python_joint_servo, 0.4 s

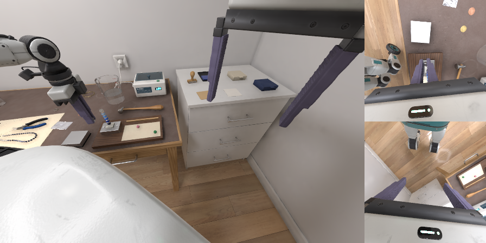R joints 134 2 -96 75 -46 97 -106, 369 51 309, 0 0 -100, 0 100 0, 128. L joints 53 121 -58 110 106 -82 -47, 237 572 105, 0 0 -100, 65 76 0, 12. Torso joints 228. Camera 138 45 451, 60 40 -69, 55 -83 0
right.servo_j([2.343, 0.029, -1.678, 1.317, -0.802, 1.690, -1.847])
right.gripper.move(0.128)
left.servo_j([0.920, 2.105, -1.021, 1.915, 1.856, -1.435, -0.821])
left.gripper.move(0.012)
torso.move(0.228)

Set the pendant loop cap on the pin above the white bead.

left.servo_j([0.866, 2.106, -0.804, 1.855, 1.932, -1.600, -0.532])
left.gripper.move(0.000)
